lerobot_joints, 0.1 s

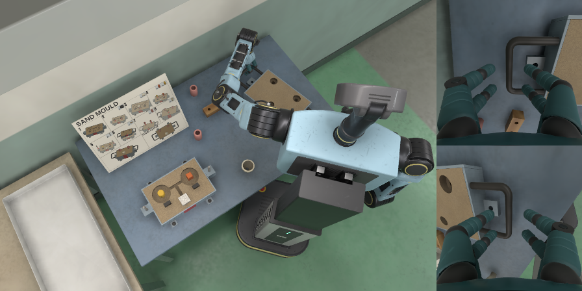R joints -17 5 -32 125 6 -89 150, 311 -19 929, 18 33 -93, -43 -82 -37, 42, tips 19 -29 131, 19 29 131, -19 29 131, -19 -29 131. L joints 31 36 -22 72 42 -93 69, 518 377 932, 0 0 -100, -46 -89 0, 42, tips 19 29 131, 19 -29 131, -19 -29 131, -19 29 131. Torso joints 847. Base. Camera -398 266 2324, 34 9 -94, 25 -97 0
{"right_j1.pos": -16.7, "right_j2.pos": 5.0, "right_j3.pos": -31.9, "right_j4.pos": 125.0, "right_j5.pos": 6.3, "right_j6.pos": -89.0, "right_j7.pos": 149.8, "right_grip.pos": 38, "right_thumb_x.pos": 18.6, "right_thumb_y.pos": -29.4, "right_thumb_z.pos": 130.8, "right_index_x.pos": 18.6, "right_index_y.pos": 29.1, "right_index_z.pos": 131.1, "right_middle_x.pos": -18.6, "right_middle_y.pos": 28.9, "right_middle_z.pos": 131.0, "right_ring_x.pos": -18.6, "right_ring_y.pos": -28.6, "right_ring_z.pos": 131.0, "left_j1.pos": 31.4, "left_j2.pos": 36.4, "left_j3.pos": -22.3, "left_j4.pos": 72.1, "left_j5.pos": 41.9, "left_j6.pos": -93.4, "left_j7.pos": 68.6, "left_grip.pos": 37, "left_thumb_x.pos": 18.6, "left_thumb_y.pos": 29.2, "left_thumb_z.pos": 130.9, "left_index_x.pos": 18.6, "left_index_y.pos": -28.5, "left_index_z.pos": 131.0, "left_middle_x.pos": -18.6, "left_middle_y.pos": -28.7, "left_middle_z.pos": 130.8, "left_ring_x.pos": -18.6, "left_ring_y.pos": 28.8, "left_ring_z.pos": 130.8, "t1.pos": 847.3, "forward.pos": 0.0, "left.pos": 0.0, "turn_left.pos": 0.0}

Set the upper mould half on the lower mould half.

{"right_j1.pos": -16.5, "right_j2.pos": 3.9, "right_j3.pos": -32.3, "right_j4.pos": 118.7, "right_j5.pos": 5.7, "right_j6.pos": -83.4, "right_j7.pos": 149.6, "right_grip.pos": 38, "right_thumb_x.pos": 18.6, "right_thumb_y.pos": -29.7, "right_thumb_z.pos": 130.8, "right_index_x.pos": 18.6, "right_index_y.pos": 29.3, "right_index_z.pos": 130.6, "right_middle_x.pos": -18.6, "right_middle_y.pos": 29.2, "right_middle_z.pos": 131.1, "right_ring_x.pos": -18.6, "right_ring_y.pos": -29.0, "right_ring_z.pos": 131.1, "left_j1.pos": 31.0, "left_j2.pos": 34.6, "left_j3.pos": -23.4, "left_j4.pos": 67.1, "left_j5.pos": 40.7, "left_j6.pos": -88.8, "left_j7.pos": 66.4, "left_grip.pos": 38, "left_thumb_x.pos": 18.6, "left_thumb_y.pos": 29.4, "left_thumb_z.pos": 131.0, "left_index_x.pos": 18.6, "left_index_y.pos": -28.9, "left_index_z.pos": 131.0, "left_middle_x.pos": -18.6, "left_middle_y.pos": -28.6, "left_middle_z.pos": 130.9, "left_ring_x.pos": -18.6, "left_ring_y.pos": 29.2, "left_ring_z.pos": 130.8, "t1.pos": 847.2, "forward.pos": 0.0, "left.pos": 0.0, "turn_left.pos": 0.0}
